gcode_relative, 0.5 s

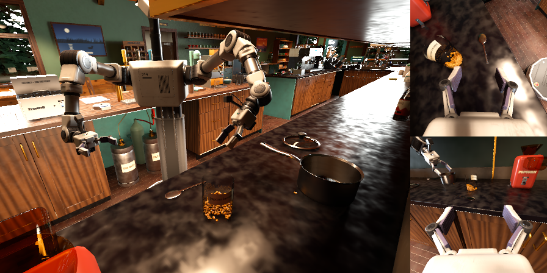R 689 -62 128, 50 86 -4, 86 -50 0, 96. L 696 382 153, 41 -60 -69, -90 -39 -19, 70. Camera 1312 348 434, -92 -5 -39, -5 100 -2

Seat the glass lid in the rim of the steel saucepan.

T2 G91 G1 X-74.8 Y25.5 Z-31.8 A9.5 B1.3 C-29.7 S70.1
